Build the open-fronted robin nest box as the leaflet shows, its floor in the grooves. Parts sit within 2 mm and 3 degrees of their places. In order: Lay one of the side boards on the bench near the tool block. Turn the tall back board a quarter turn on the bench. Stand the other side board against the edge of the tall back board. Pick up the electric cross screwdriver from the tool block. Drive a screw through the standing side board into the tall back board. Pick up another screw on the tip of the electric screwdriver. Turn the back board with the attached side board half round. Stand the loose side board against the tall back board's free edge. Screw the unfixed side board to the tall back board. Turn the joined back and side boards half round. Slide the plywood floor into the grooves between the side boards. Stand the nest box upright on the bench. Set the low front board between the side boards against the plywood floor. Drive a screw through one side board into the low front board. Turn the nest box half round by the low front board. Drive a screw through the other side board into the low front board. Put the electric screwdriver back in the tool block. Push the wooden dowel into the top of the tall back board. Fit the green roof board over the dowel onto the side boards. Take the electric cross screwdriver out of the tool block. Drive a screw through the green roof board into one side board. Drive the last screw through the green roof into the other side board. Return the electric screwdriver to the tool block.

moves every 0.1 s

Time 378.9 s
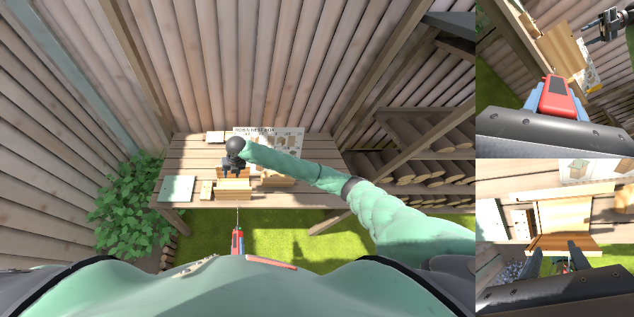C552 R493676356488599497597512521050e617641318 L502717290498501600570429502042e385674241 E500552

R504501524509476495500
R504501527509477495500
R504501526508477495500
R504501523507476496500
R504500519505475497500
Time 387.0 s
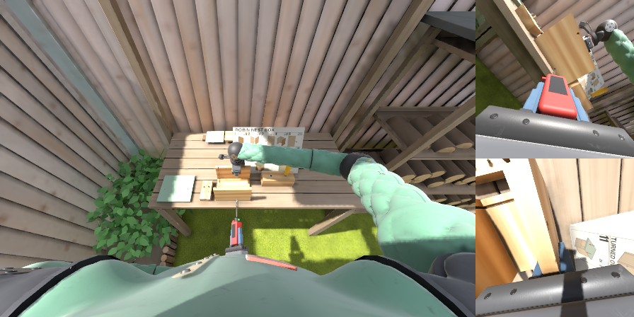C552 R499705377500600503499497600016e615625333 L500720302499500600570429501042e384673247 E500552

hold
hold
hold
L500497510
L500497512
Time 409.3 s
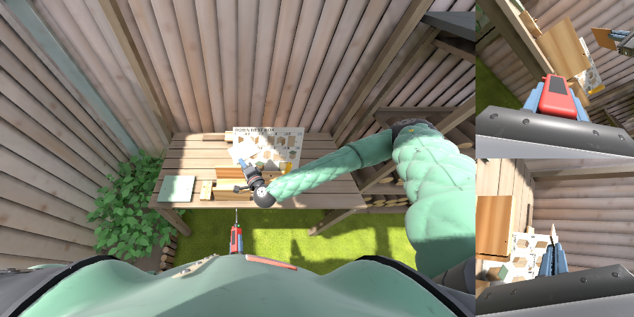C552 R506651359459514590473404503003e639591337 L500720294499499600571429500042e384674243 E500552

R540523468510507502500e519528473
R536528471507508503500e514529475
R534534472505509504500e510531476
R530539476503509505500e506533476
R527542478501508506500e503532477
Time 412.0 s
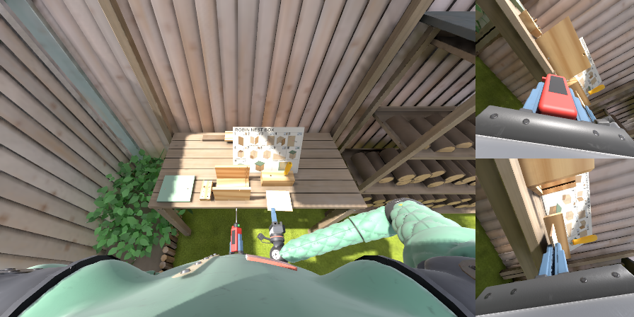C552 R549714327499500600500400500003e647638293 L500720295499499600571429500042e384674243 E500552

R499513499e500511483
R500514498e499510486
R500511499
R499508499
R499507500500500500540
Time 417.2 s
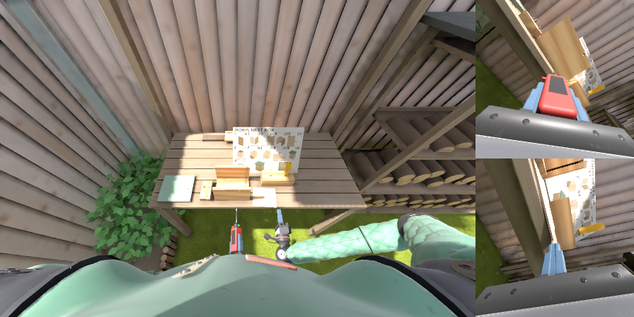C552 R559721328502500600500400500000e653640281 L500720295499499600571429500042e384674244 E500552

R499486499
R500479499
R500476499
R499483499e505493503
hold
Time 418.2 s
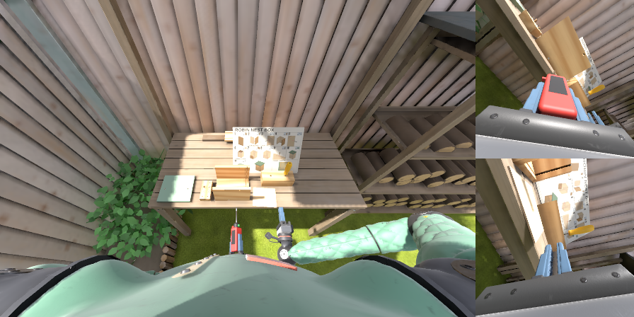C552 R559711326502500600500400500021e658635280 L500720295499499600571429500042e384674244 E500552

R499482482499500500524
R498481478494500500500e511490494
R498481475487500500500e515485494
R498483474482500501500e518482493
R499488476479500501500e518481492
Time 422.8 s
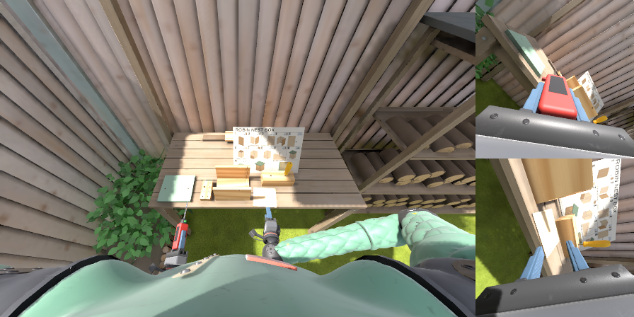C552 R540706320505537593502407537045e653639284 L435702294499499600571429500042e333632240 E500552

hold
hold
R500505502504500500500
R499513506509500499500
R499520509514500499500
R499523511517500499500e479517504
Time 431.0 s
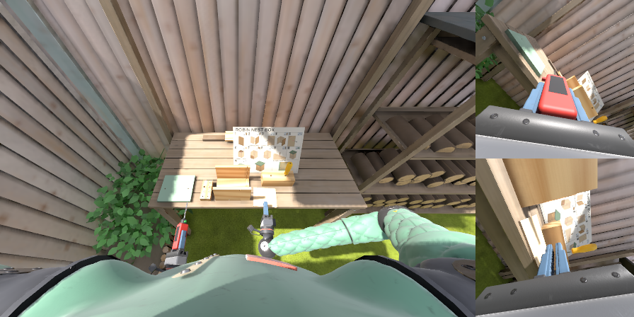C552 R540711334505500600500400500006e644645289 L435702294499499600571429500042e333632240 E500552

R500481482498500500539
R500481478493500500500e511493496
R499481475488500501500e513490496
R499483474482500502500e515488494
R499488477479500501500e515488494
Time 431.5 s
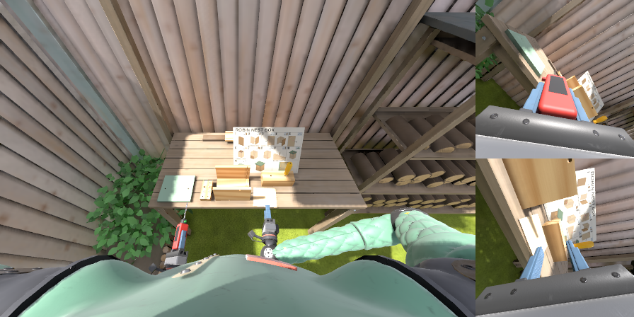C552 R539701322505522598501402521045e650642286 L435703294499499600571429500042e333632240 E500552

R500498485481500501500e511491497
R501507494487500501500
R501511501493500501500
R501510504
R501506504
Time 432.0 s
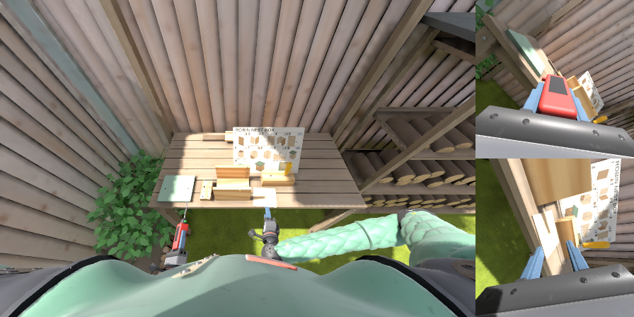C552 R539705321505538592502407538045e653639284 L435703294499499600571429500042e333632240 E500552

hold
hold
hold
R501505502505500500500
R501513505510500499500
R501520508514500499500e485513503
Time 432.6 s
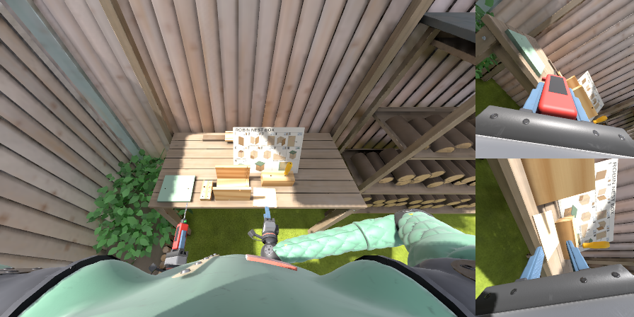C552 R539707322505534594502406533045e651641284 L435703294499499600571429500042e333632240 E500552

R501523510517500499500e481516504
R501526511518500499500e479518503
R502524510517500499500e479517501
R502517512513500499500e483512503
R502509514507500500500e490505505
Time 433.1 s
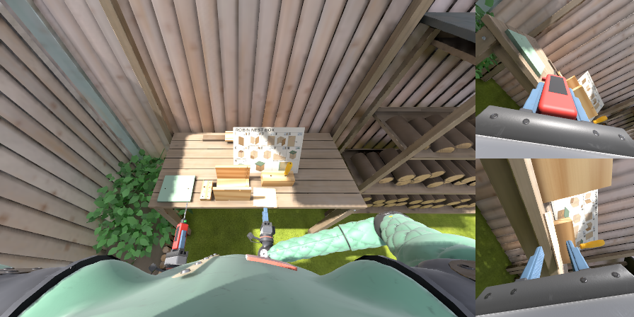C552 R540720328505502600500400502045e641650285 L435703294499499600571429500042e333632240 E500552

R502504516503500500500e496500507
R502501516
R501499514
R501498516500500500460
R502498516501500500460
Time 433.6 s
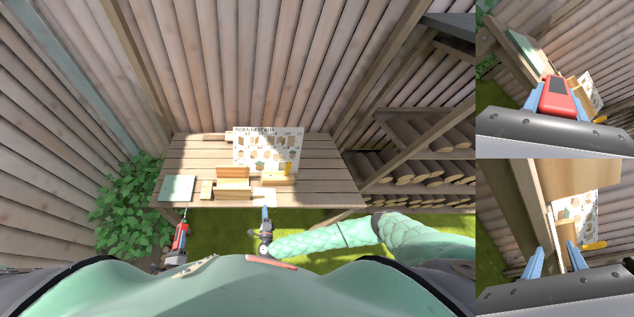C552 R540722333504501600500400501044e640650288 L435702295499499600571429500042e333632242 E500552

R502498516501501500460
R501491516503502501475
hold
hold
hold
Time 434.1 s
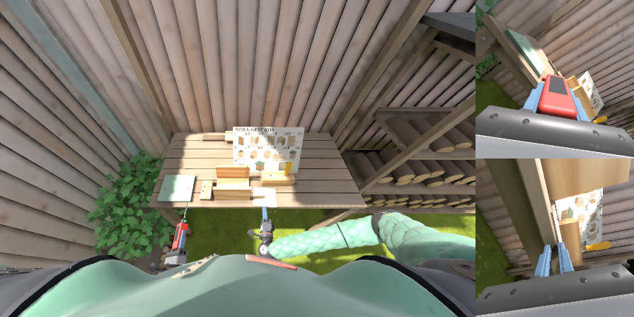C552 R540724333504504600499400504014e640650287 L435702295499499600571429500042e333632241 E500552

hold
hold
hold
hold
hold
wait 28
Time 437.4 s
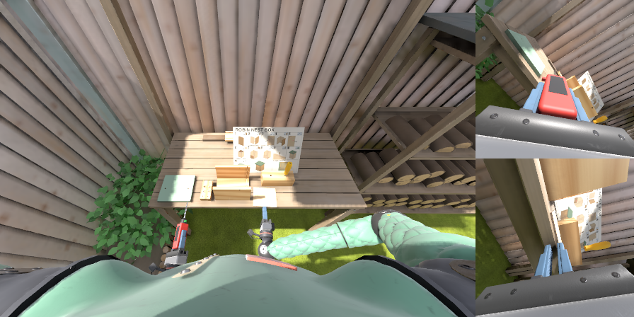C552 R540724333504504600499400504012e640650287 L435702295499499600571429500042e333632241 E500552

hold
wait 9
R501490516
R501485516
R501479516
R501469517e505490510
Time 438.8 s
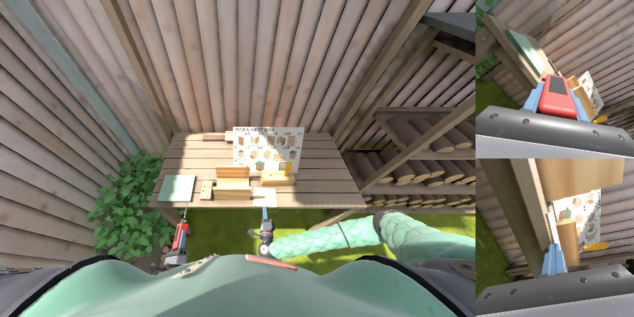C552 R540721332504504600499400504000e641649287 L435702295499499600571429500042e333632241 E500552

R501466517e507488511
R501471516
hold
hold
hold
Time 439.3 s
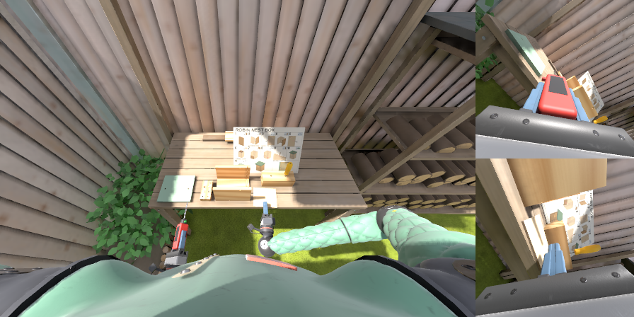C552 R540713336505501600500400501000e643646289 L435703294499499600571429500042e333632240 E500552

R501498498
hold
R501499502497499500500
R501499507492499500500
R502499512486499500500
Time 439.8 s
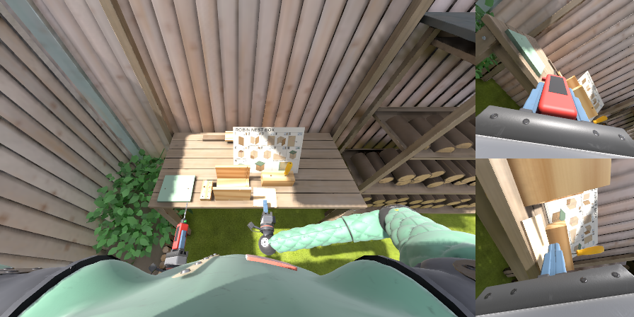C552 R540713338504508600500400508000e644644289 L435702294499499600571429500042e333632240 E500552

R503500515481498501500e515480509
R503500517478498501500e516476512
R503499517477498501500e516475513
R502500516477497501500e514476513
R503501515478497501500e512476514
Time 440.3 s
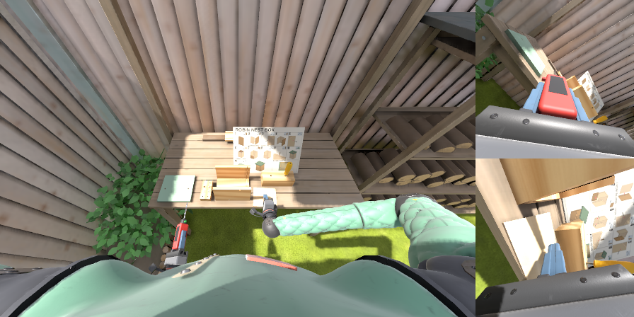C552 R541714346501543590500410543000e652633295 L435702294499499600571429500042e333632240 E500552

R502504511483498501500
R501507505490499500500
R500509501
R500508500
R501505499
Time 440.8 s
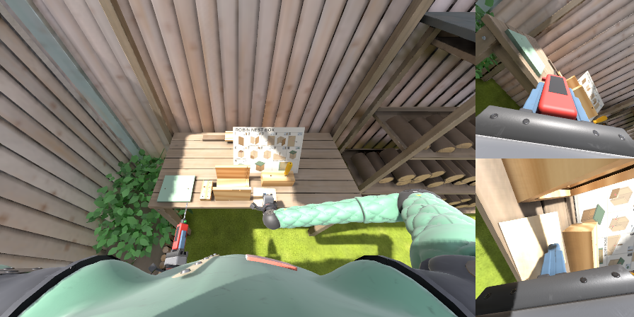C552 R541718349499557582499418557000e653629297 L435702294499499600571429500042e333632240 E500552

hold
R501500499
hold
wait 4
R501500499
R501502499
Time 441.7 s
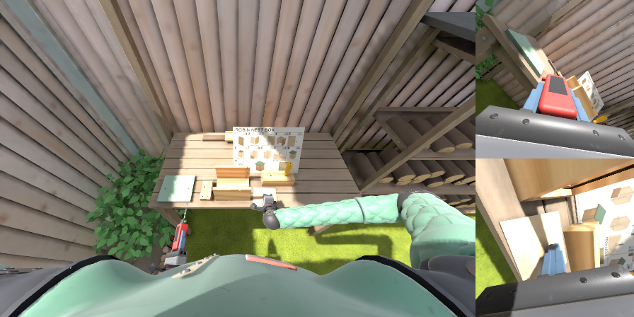C552 R541719349499557582499418557000e653630297 L435702294499499600571429500042e333632240 E500552

hold
R500501500
R500502500
hold
R501502499
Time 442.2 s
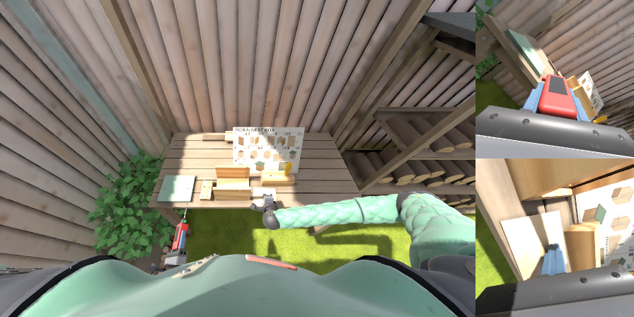C552 R541719350499557582499418557000e653630297 L435702294499499600571429500042e333632240 E500552

R501502497
R501502495
R501502492
R501502489
R501501490
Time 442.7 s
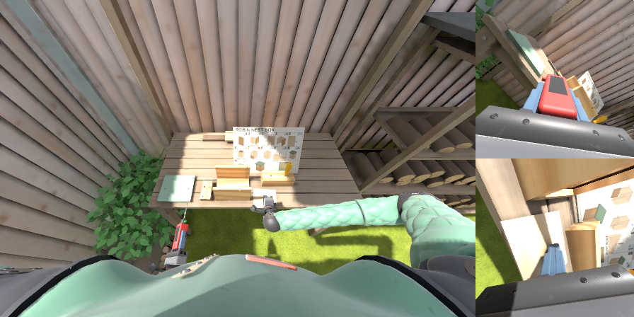C552 R541719347499556583499417556000e653631296 L435702294499499600571429500042e333632240 E500552

R501501490
R501502491
R501502491
R501502491
R502502492
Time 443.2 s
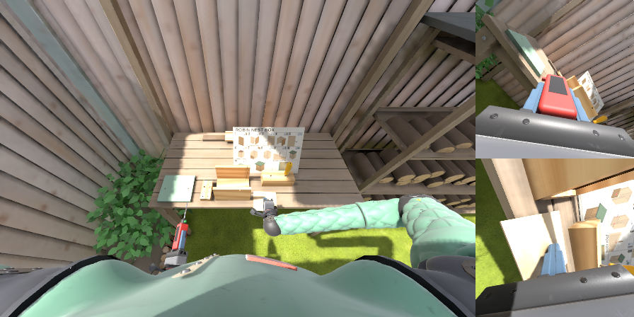C552 R541719343499556583499417556000e654632294 L435702294499499600571429500042e333632240 E500552

hold
R501501498
hold
R501502498
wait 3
R501495498
R501488496499500500540
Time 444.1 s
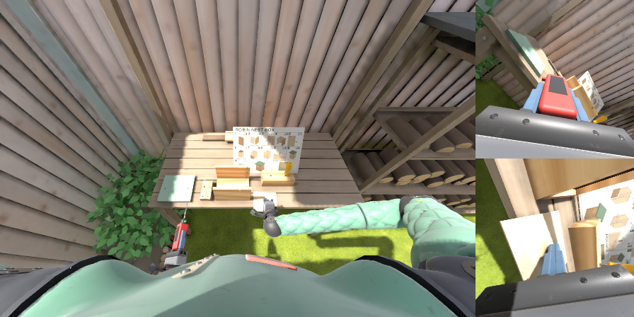C552 R541719342499557582499418557000e654632293 L435702294499499600571429500042e333632240 E500552

R500479488502501500540
R500475476505502500540
R498475462507503500535e501507488
R498476454509503500500e498512486
R497477451510503500500e496516483
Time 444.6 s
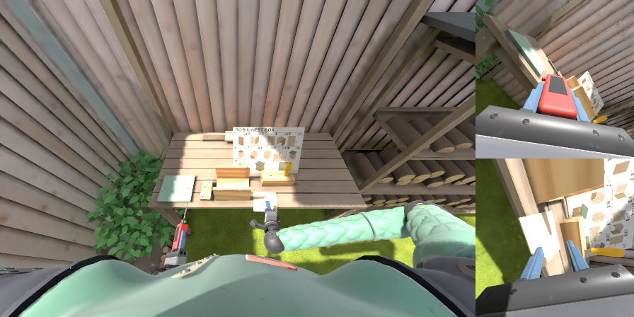C552 R540706326502548588501412548045e656634288 L435702294499499600571429500042e333631240 E500552

R498480453510503500500e494517482
R499490464509503500500
R499501478507502500500
R500508493
R501509502
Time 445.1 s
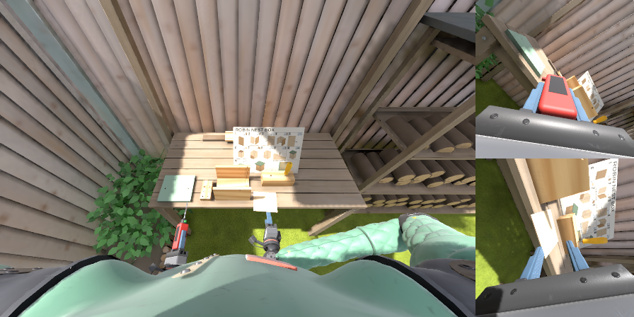C552 R540704314505538592503407538045e653641282 L435702295499499600571429500042e333632241 E500552

R502506504
R501502501
hold
hold
hold
R501505502505501499500
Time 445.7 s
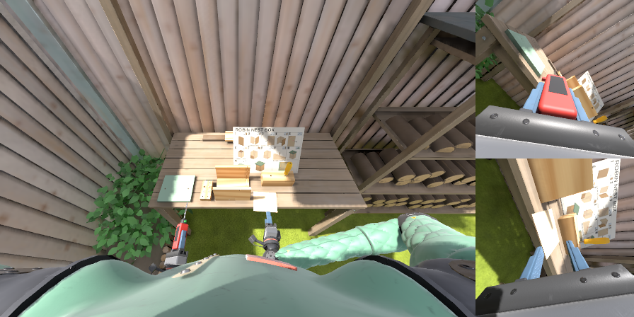C552 R540706315506537593503407537045e653641281 L435702294499499600571429500042e333632241 E500552

R501513505510501499500
R501520507514500499500e485513503
R502524509517500499500e482515504
R501525510518500499500e478518503
R501524510517500499500e481519493
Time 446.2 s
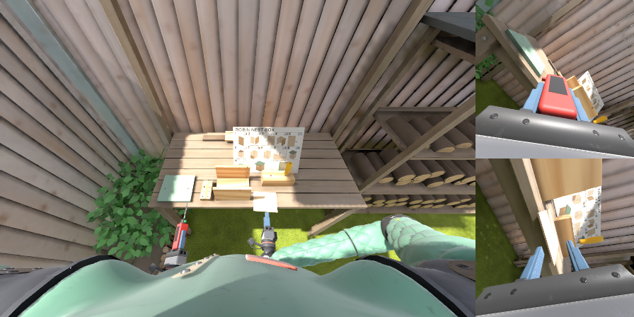C552 R540717319507510599501401510045e645648282 L435702294499499600571429500042e333632240 E500552

R501517512513500499500e488516486
R503510514508500499500e494509491
R503503515
R502500515
R502499513
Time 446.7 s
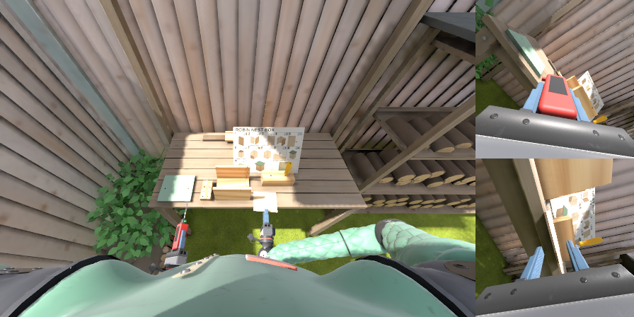C552 R541721327507500600500400500045e641652279 L435702295499499600571429500042e333632241 E500552

R501499510
R501499505
hold
R501499499
R501499499500500500460
R501499499500500500460
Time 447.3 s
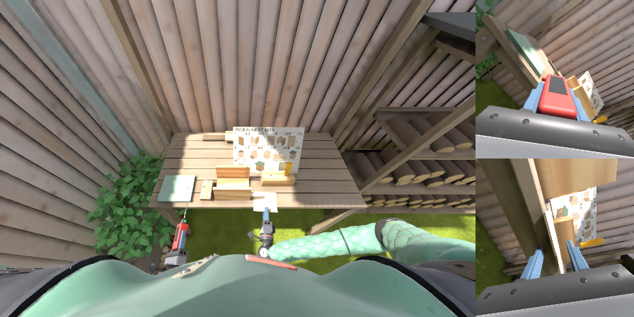C552 R541721329507500600500400500045e641652280 L435702294499499600571429500042e333632240 E500552

R501499499500500501460
R501499499500500501461
R500499499500500500500
hold
hold
R501499500
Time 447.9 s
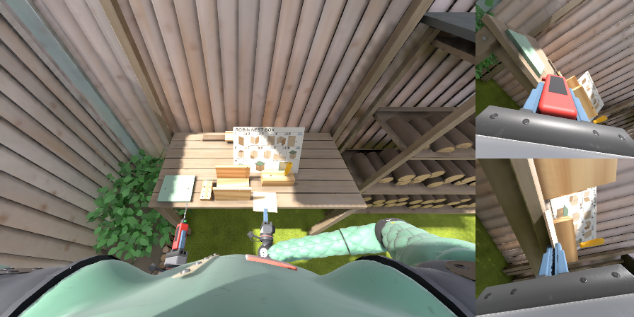C552 R541721329507500600500400500003e641652280 L435702294499499600571429500042e333632240 E500552

R501496500
R501490499
R501483499e505493504
R501477499e507491505
R501479499e507493504
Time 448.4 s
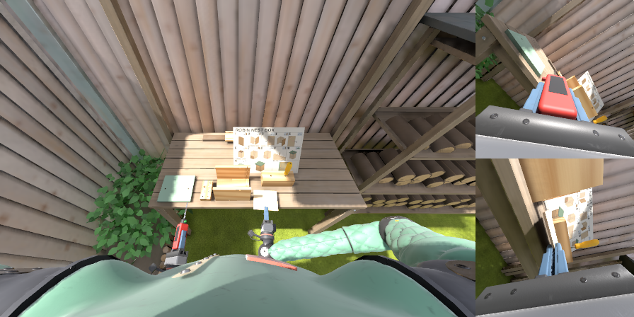C552 R541715329507501600500400501003e644649281 L435703294499499600571429500042e333632240 E500552

R501488499
hold
hold
hold
hold
R511495499498495498500
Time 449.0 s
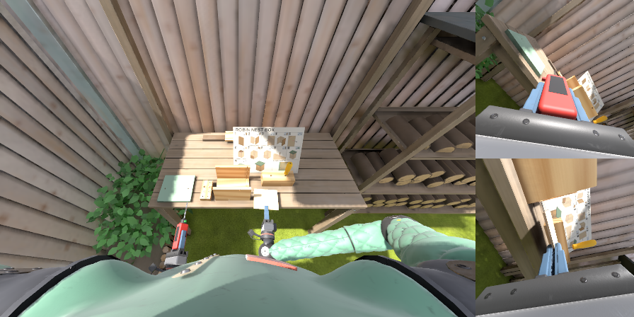C552 R541713329506501600500400501003e645648281 L435702294499499600571429500042e333632240 E500552

R523491499494490496500
R535486500491484493500e549448502
R540484499489481492500e555436500
R543483499488480491500e557428494
R544483498487479491500e554425486
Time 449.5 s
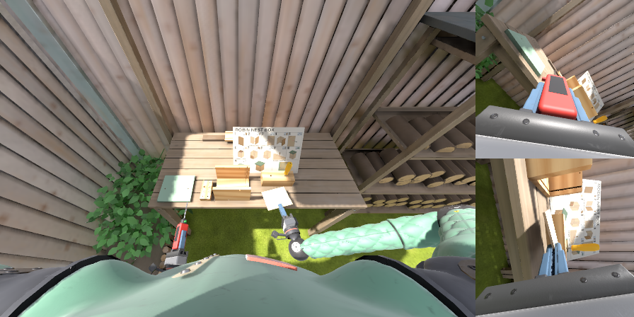C552 R557706329480518596485402515003e669622280 L435702294499499600571429500042e333632240 E500552

R543483497488480491500e548425481
R542482497488480491500
R538481499487479491500
R531481501487480490500
R523479502488481489500
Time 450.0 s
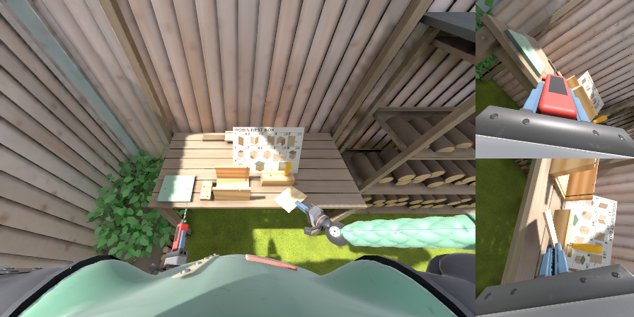C552 R579697329452547574459413528003e689585267 L435702294499499600571429500042e332632241 E500552

R517478504488482488500
R505481505490486490500
R497483506492489492500
R493486506493491493500
R493486506494492493500e499486513
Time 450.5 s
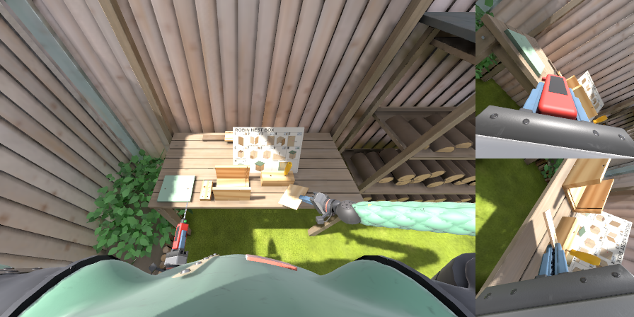C552 R580689333447565553439426529003e694570261 L435702295499499600571429500042e332632241 E500552

R489485506495493493500e498485520
R484485506495493493500e495485529
R482486508495493493500e492486535
R481486508494494493500e490485538
R475483511494493491500e484482550
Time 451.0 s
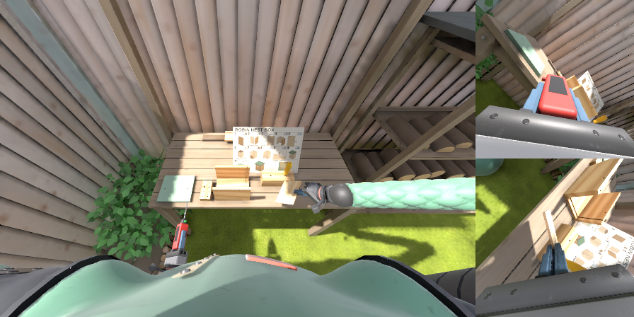C552 R572681337450577540427438528003e691562275 L435702294499499600571429500042e332632240 E500552

R465479514493492489500e476480564
R458476516492491487500e469482570
R457475517492491487500e466484567
R457475516492490487500e463490562
R457474516492490487500e462496557
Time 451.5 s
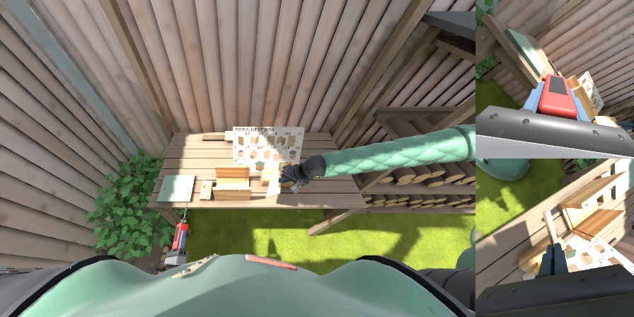C552 R553671344463590523412458522003e677553306 L435702294499499600571429500042e333631240 E500552

R457474516492491487500e460502554
R459475516492491488500e456495554
R458474517492491488500
R458474517493491488500
R458473517493491487500
